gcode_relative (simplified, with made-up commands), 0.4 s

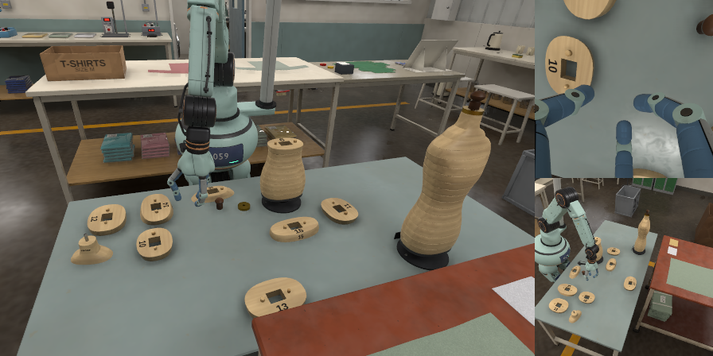R 387 -151 136, -3 -12 -99, 23 97 -12, 41, tips 0 -43 146, 18 10 146, -18 11 146. Base. Camera 1165 -206 635, -82 28 -49, 31 95 3

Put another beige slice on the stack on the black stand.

G91 G1 X11.1 Y-55.4 Z-50.0 A-0.1 B0.0 C12.2 S41.5
